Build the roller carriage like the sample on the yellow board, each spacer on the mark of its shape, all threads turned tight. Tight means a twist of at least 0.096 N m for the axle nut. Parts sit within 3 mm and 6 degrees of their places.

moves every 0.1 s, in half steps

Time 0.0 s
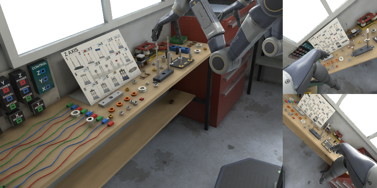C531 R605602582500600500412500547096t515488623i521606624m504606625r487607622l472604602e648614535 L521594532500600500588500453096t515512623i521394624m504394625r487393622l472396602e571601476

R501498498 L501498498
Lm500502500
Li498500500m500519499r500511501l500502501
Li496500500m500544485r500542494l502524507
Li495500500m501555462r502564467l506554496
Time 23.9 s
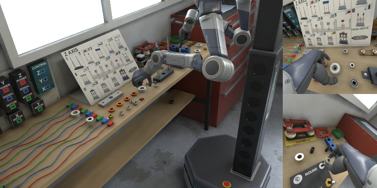C531 R549645644483599500501500600006t515533624i515563625m507545563r490541557l478541551e629622596 L485660546505594534599500486044t515494625i515413626m507456574r490460566l478461560e562605467

R504514502r499502499l500501499 L495534511t500497500i500504500
R502512501 L499532511t500497500i500504500
R503510499 L503522508t500497500i500504500
R503510499 L503512504t500497500i500504500
R503514499 Lt500497500i500504500
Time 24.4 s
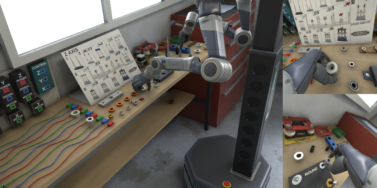C531 R550648644483599500501500600006t515533624i515563625m507545563r490543556l478542551e631622596 L485668549505594534599500486037t515490625i515419626m507456574r490460566l478461560e562608471

R503520499 Lt500497500i500505500
R503526499 Lt500497500i500505500
R502532501 Lt500496500i500505500
R502536501 Lt500496500i500506500
R503538499 Lt500496500i500506500
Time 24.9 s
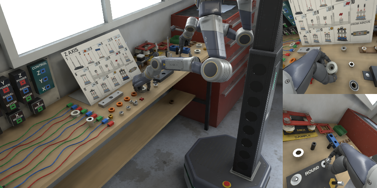C531 R550657644483599500501500600006t515533624i515563625m507545562r490543556l478542551e633622595 L485668549505594534599500486030t515486625i515426626m507456574r490460566l478461560e562608471

R503536499 Lt500495500i500506500
R503532499 Lt500495500i500506500
R503522499 Lt500495500i500506500
R501510498 Li500505499
Lt500492499i501509498m500500498r500500498l501500498
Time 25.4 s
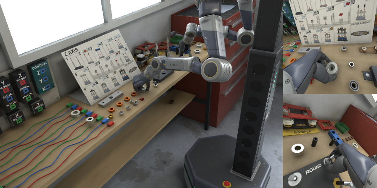C531 R550664644483599500501500600006t515533624i515563625m507545562r490543556l478542551e634622595 L484668549505594534599500486024t515483625i515431626m507456574r490460566l478461560e562608471

L503502499t500488498i501513496m500500497r500500497
Lm500500497l501500497
R502500501 Lt500486498i501514497m500500497r500500497
Rt500508498i501492498 L504498502i502513497m500500497r500500497l500500498
Rt500503499i500497499 L516484508m500500497l500500498
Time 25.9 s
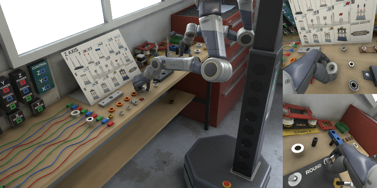C531 R550664644483599500501500600006t515533624i515563625m507545562r490543556l478542551e634622595 L485668549505594534599500486023t515482625i515433626m507456570r490460562l479461556e562608471

R503498499t500499500i500501500 L533470514t500488498i502511497m500500497r500500497l500500498
R503478499t500498500i500502500 L554460525t500492498i501508498m500500497l500499498e523494494
R506456501t500497500i500503500 L573458532t500493499i501507499m500500497r500499498l500499498e526494493
R518448505t500496500i500504500 L584464538t500492499e529494497
R532450512t500487500i500512500m500499505r500498504l501498504 L589468541t500491499i501509498r500499499e526496497
